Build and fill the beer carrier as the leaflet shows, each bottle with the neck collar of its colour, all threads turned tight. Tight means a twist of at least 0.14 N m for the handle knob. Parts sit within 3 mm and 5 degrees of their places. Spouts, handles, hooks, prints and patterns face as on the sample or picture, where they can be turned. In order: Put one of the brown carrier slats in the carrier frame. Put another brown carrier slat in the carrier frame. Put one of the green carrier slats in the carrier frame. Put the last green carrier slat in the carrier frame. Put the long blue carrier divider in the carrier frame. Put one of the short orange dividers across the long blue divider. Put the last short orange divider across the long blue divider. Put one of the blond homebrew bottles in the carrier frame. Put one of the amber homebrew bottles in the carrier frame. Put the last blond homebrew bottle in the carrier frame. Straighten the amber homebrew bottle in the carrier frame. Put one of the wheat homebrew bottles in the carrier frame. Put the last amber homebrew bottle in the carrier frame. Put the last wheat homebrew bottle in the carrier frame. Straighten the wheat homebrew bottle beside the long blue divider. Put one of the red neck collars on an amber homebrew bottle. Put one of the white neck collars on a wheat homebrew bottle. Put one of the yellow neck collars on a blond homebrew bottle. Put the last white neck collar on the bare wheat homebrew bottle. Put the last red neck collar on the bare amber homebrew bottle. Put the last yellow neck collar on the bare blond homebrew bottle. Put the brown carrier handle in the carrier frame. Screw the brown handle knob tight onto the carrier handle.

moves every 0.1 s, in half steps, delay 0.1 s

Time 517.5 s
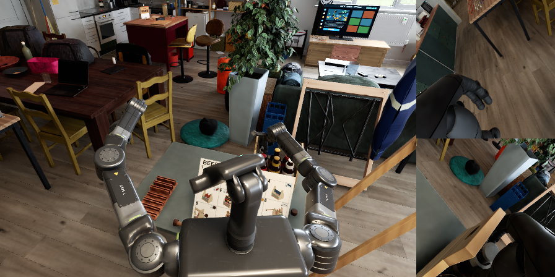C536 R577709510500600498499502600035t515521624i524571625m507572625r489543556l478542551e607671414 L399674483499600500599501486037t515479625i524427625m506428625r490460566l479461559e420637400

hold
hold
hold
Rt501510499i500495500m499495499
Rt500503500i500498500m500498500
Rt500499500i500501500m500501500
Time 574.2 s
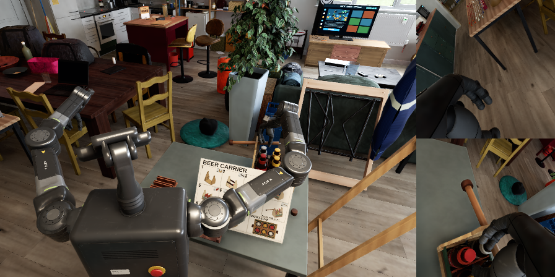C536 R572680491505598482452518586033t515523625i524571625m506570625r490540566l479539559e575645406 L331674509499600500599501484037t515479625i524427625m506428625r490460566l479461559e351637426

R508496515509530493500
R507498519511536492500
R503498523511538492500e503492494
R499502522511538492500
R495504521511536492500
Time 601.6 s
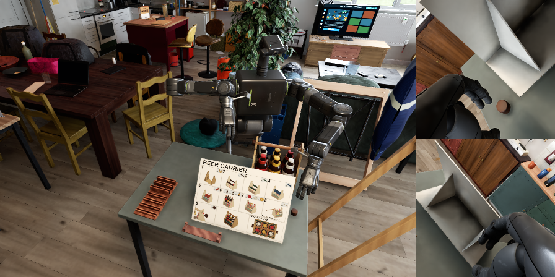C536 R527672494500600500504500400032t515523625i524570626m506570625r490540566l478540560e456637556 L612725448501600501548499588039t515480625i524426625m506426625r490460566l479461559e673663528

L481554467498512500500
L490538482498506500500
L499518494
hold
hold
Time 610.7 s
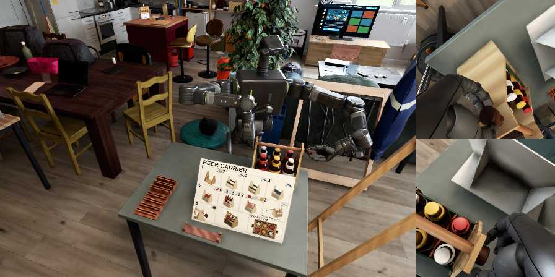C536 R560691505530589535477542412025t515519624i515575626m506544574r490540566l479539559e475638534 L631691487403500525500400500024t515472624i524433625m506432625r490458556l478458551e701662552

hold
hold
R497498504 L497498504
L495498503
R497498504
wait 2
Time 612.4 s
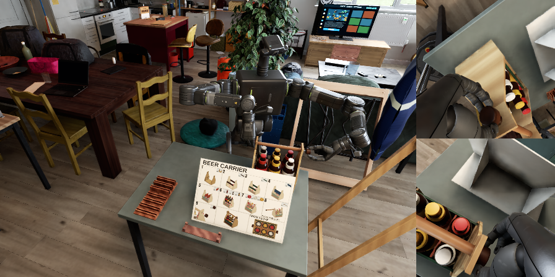C536 R560691505530589535477542412015t515525624i515566625m506544572r490540564l479539558e475638534 L629691488403501523499400500024t516472624i524433625m505433625r490457556l478458551e702662552

Rt502521494i503481494m500500497r500500497l501500497
Rm500500497 Lt501481494
Rm500500497r500500497l500500498
Ri502480494m500500497r500500497l500500498
L497500504
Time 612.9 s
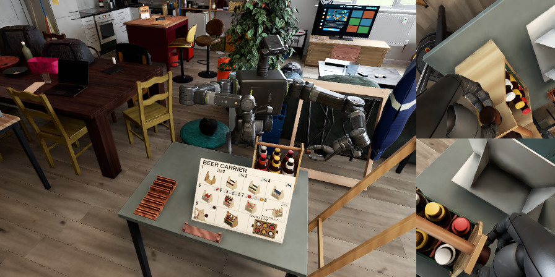C536 R560691505530589535477542412014t515525624i516566625m506544568r490540560l479539555e475638534 L629691488403501523499400500024t515472624i524433625m505432625r490457556l478458551e702662552

Rm500500497r500501497l500501498 L495500503
L495498505
Rm500500497l500501498 L495496503
L496496501
Rm500501498r499501499l500501499 L496498499
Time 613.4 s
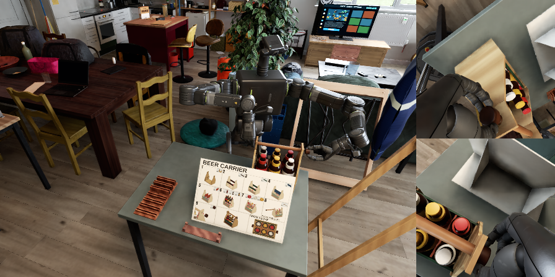C536 R561691505530589535478542412014t515526624i515566626m506544564r490541557l479540552e475638534 L628691488403501523499400500024t515472624i524433625m505432625r490457556l478458551e702662553

hold
L495498503
Rr500502499 L493498505
Lt500481494
hold
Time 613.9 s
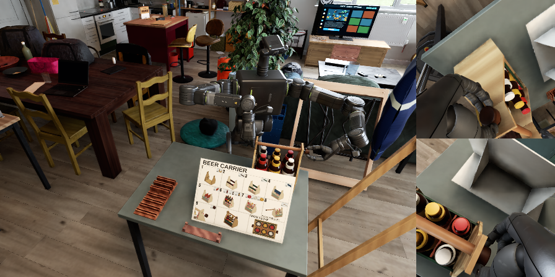C536 R560691505530589535477542412015t514526624i515566626m506545563r490542556l478541551e475638534 L627691488403501522499400500024t515472624i524433625m505433625r490457556l478458551e702662552

hold
L504498503
L508498501
L506496501
L500494502
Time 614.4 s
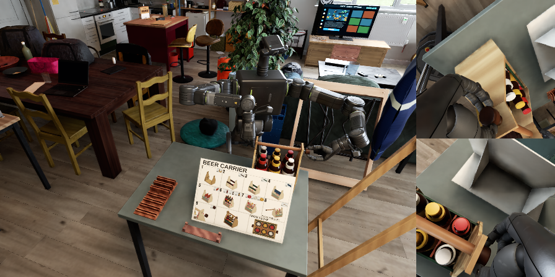C536 R561691505530589535478542412015t515526624i515566626m506545563r490543556l478541551e475638534 L629692488403501523499400500024t514472624i524433625m505432625r490457556l478458551e702662553

hold
L496496501
L496498499
L496500499
L498502502
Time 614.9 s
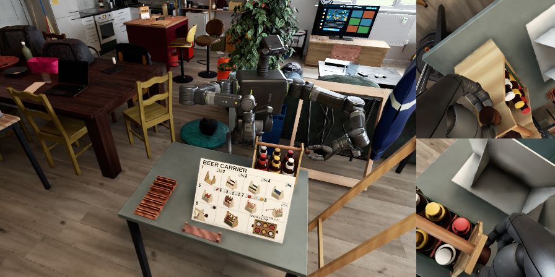C536 R561691505530589535478542412015t515526624i515566626m506545563r490543556l478541551e475638534 L628691488403501523499400500024t514472624i524433625m505432625r490457556l478458551e702662552

hold
L499500504
L499498506
hold
L499496504
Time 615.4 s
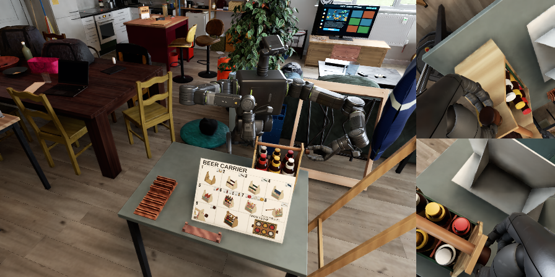C536 R561691505530589535478542412015t515526624i515566626m506545563r490543556l478541551e475638534 L628692489403501523499400500024t514472624i524433625m505432625r490457556l478458551e702662553

L495496503
L494496501
L494496501
hold
hold
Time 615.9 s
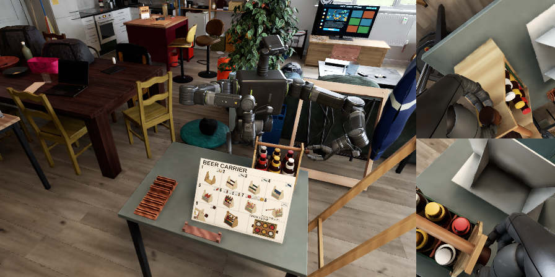C536 R560691505530589535477542412015t515526624i515566626m506545563r490543556l478541551e475638534 L628692489403501523499400500024t514472624i524433625m505432625r490457556l478458551e702662553

hold
L500496500
L505496497t503481495i499511497
L503494496
L496494499
L494496501
L496500499
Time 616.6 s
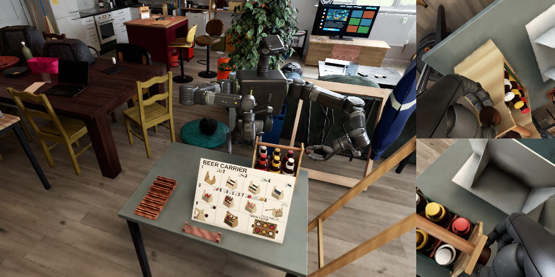C536 R561691505530589535477542412015t515526624i515566626m506545563r490543556l478541551e475638534 L628691488403500523499400500024t515472625i524433625m505432625r490457556l478458551e702662552

L498502502
L499504504
L499502506
L499500506
L499496506
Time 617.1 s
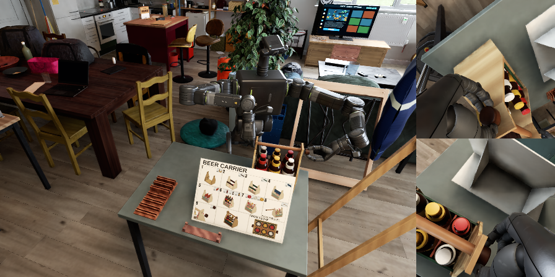C536 R561691505530589535477542412015t515526624i515566626m506545563r490543556l478541551e475638534 L628692488403500523499400500024t515472625i524434625m505432625r490457556l478458551e702663552

L499494506
L497492504
L496492501
L494496501
L494500501
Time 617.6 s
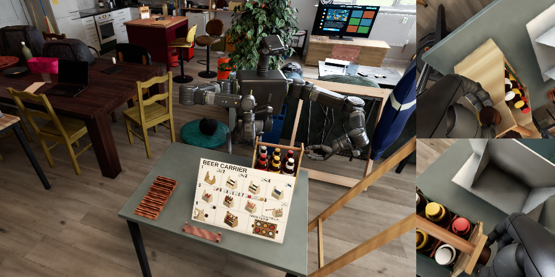C536 R561691505530589535478542412015t515526624i515566626m506545563r490543556l478541551e475638534 L628691488403501523499400500024t515472625i524434625m505432625r490457556l478458551e702662553

hold
hold
hold
L495498503
L492498503
L489498504
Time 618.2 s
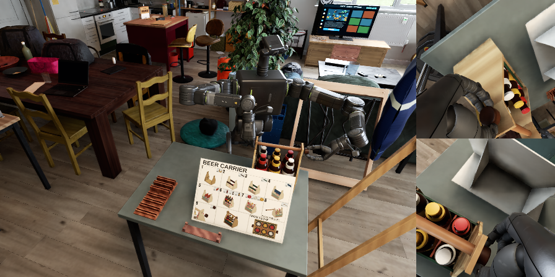C536 R561691505530589535477542412015t515526624i515566626m506545563r490543556l478541551e475638534 L627691488403501523499400500024t515472625i524434625m505432625r490457556l478458551e702662552

L489498504
hold
hold
hold
R500498500506502499500t503529490i505471488 L495498503454500511500t503472490i497516495m500513496e523506534
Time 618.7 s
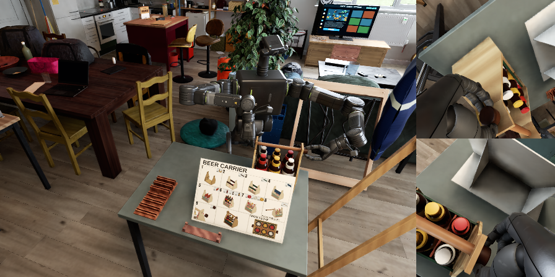C536 R560691505530589535477542412015t514526624i515566626m506545563r490543556l478541551e475638534 L626691489403500523500400500024t515472625i524434625m505432625r490457556l478458551e702663552

R500500500515502496500t504533488i506468486 L495498503410500523500t504468487i497518494m500514495
R500500500517500494500t504534487i505467485 L499498506386500530500t504466486i497519493m500515494
R502498498517498494500 L499498506387500528500
R500498498517500494500t505534486 L499498504393498527500
R500498498515500494500 L497498504403498524500e504558541
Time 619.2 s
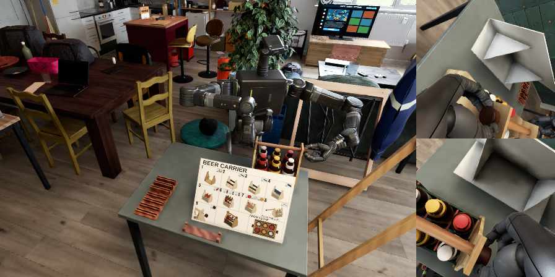C536 R560691505533583546478554418014t514526624i516565625m506545563r490543556l478541551e476640533 L626691489403498524519433572023t516471625i524434625m505433625r490457556l478458551e709670566

R498500500515500494500 L495500503405498525500
R498500500515500496500 L495500503405498525500
R498500500515500496500 L496500501403500526500
R500500498517500494500e507502495 L498498502397500527500e426632497
R500500498517500494500 L498498502388498530500e385650483
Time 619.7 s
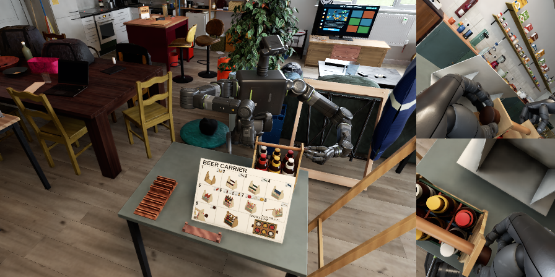C536 R560691505536575556480565426014t514526624i516566625m506545563r490543556l478541551e476642532 L625691489404498526526515596023t516471625i524434625m505433625r490457556l478458551e705691573

R498500500517500494500 L498500502384498532500e344646461
R498502500519500495500 L498502502386498530500e322608432
R498502498519498495500 L496504501388500530500e340548408
R498500500517500496500t506534487 L496504501397502527500
R498500500508500497500 L496500501435502519500
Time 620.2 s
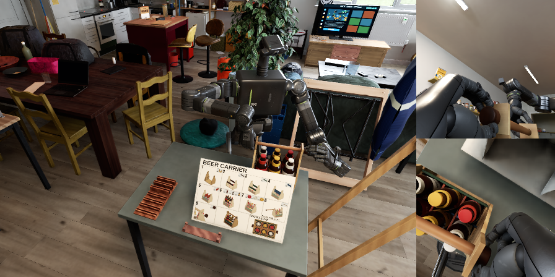C536 R560691505539562568484577438014t514526624i516565625m506545563r490543556l478541551e478644530 L626692489404499527509593536023t516471625i524434625m505433625r490457556l478458551e669720561

L497498504473500508500t502467486
R500498502500500500500
hold
Rt504525492i503476491 L498498502502502500500
Rt501507498i500493498 L498498502506502499500
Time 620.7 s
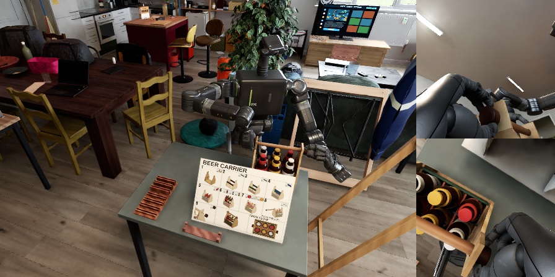C536 R560691505539560569484579440014t514526624i516565625m506545563r490543556l478541551e478644530 L626692489404499527504598517023t515471624i524434625m505433625r490457556l478458551e662717552

R500498502496500501500t500499500i500501500 L498498502517500494500
R501496504485500504500t501499500i501501500 L497498504555500486500e521528552
R501494504477500505500t501499500i501502500 L499498504590500477500
R501494506475500506500t501499500i501502500 L501498504609498473500
R499494506475500506500t500494500i500506500m500499502r500499502l500500502 L501496504611498472500
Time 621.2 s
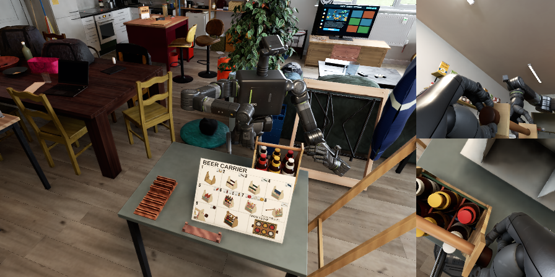C536 R560691505538567564483573434018t514523624i516568626m506545563r490543556l478541551e477643531 L625692489404499528513585551023t514471624i524434625m505433625r490457556l478458551e667721562

R501494504475500506500t500495500i499506500m500499506r500498504l500499503 L502496502611498472500
R501496504473500506500t500497500i499504500r500497505 L500496502611500472500
R499496504473500506500t500501500i499501500m500500506r500499506l501498505 L500496500613500472500
R499496506475500506500m500500506l500500503 L498496500609498472500
R499494506475500506500t501501500m500500505r500500504l500500503 L500496500612498470500
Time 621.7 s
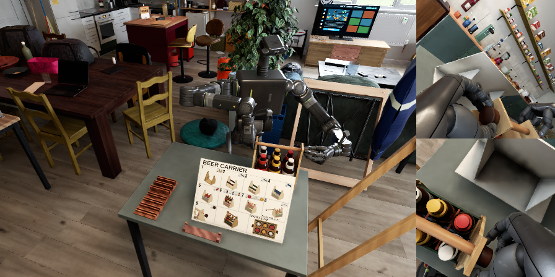C536 R560691505533583544479552417025t514519624i515574626m506544569r490540562l478540556e476639533 L625691490403497525526488596023t514471624i524434625m505433625r490457556l478458551e694708576

R499494506473500506500m500500502l500500502 L500496500612498470500
R499496506475500506500m500500502r500500502 L500498500612498470500
R499498506475500506500 L500498498611500472500
R501498506475500506500r500500501l501500501e508482501 L500498498614500470500
R501498506475500506500 L498498500612500470500
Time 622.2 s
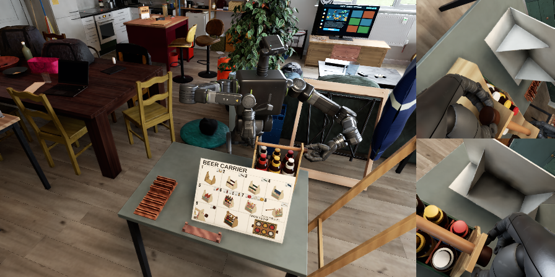C536 R560691505527593523476530408024t515520624i515574626m506543574r490541565l478540558e475636534 L625691489403499523510408538023t514471624i524434625m505433625r490457556l478458551e703684563

R499496506473500506500 L498500500612500470500t505467486e448454412
R499496508475500504500 L498498502601500474500
R499496506485500504500 L498498502561500485500
L495498503521502495500
hold
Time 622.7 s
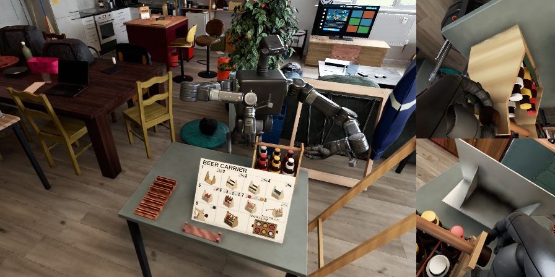C536 R560690505523597505475511404024t515520624i515574626m506543574r490540566l479540559e477633534 L625691488403501522490408462023t514471624i524434625m505433625r490457556l478458551e692675544

hold
hold
Rt500503500i500496500 L498498502494500501500
R498500502502500498500t500504500i500494500 L498498502490500501500
Rt500504500i500494500 L500498502490500503500
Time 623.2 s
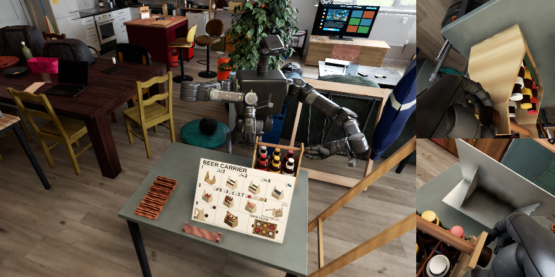C536 R561690505523597506475511404022t515521624i515572626m506543574r490540566l479540559e477633534 L625691489403501523490407465023t514471624i524434625m505433625r490457556l478458551e691675544

R498498500504500499500t500504500i500494500 L500498502483500504500
R498498500512500498500t500504500i500494500 L500498502450500513500
R498498498521500495500t499500500i500498499 L500498502412500521500
R500498498525500494500t501512497i502487496m500500499r500500499l500500499 L501498504393500527500e558528587
R498498498525500494500t502525492i504476491m500500497r500500497l500500497 L501498506391498527500
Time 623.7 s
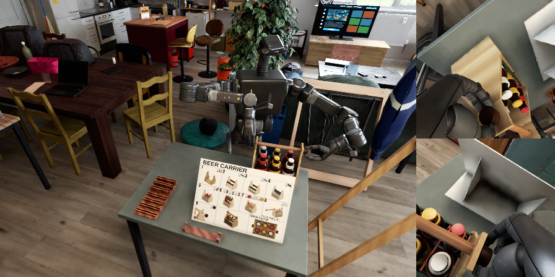C536 R560690505526595517476523406017t515523625i515567626m506543574r490540566l479540559e476634534 L625691489403500523502401510023t515471624i524434625m505433625r490457556l478458551e698678552

R498500498525500494500t504534487i506469486 L499498504391498528500
R496500497525500492500m500500497r500500497 L499498504389500528500
R496500497525500492500t504533487i506468486m500500497r500500497l501501498 L499498504391500528500
R497500495527500494500m500500497l501501498 L499500504391498528500
R496500497527500494500m500500497r500500497l501501498 L500500502391498528500
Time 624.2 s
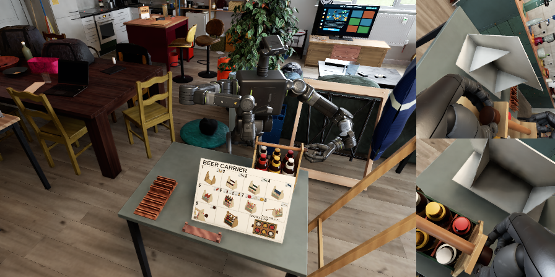C536 R561691505531588536478544413014t515526624i515565625m506544570r490540562l479540556e475638534 L625691489403498524522448583023t515471624i524434625m505433625r490457556l478458551e705691572

R496500497525500494500m500500497r500500497l500500498 L500500502389498528500
R496502497525500494500e505506495 L500500500391500528500
R496502497525500494500m500500497r500501497l500500498 L500502500391500528500
R496502497525502494500 L498502500389500528500e385554443
R496502497527502494500m500500497l500501498 L498500502389500528500
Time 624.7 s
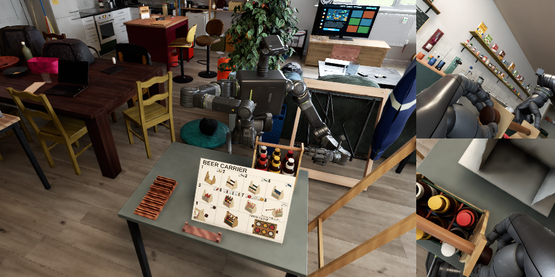C536 R561691505537573557482566427014t515526624i515565625m507544566r490541558l479541552e476640532 L625692490404498526521554581023t515471624i524434625m505433625r490457556l478458551e681719573

R496502497527500494500 L498500500389500528500
R498502500523500495500m500501498r499501499 L498500500397500525500
R498502500514500498500 L498498502435502517500
L500498502473502506500
R498498502
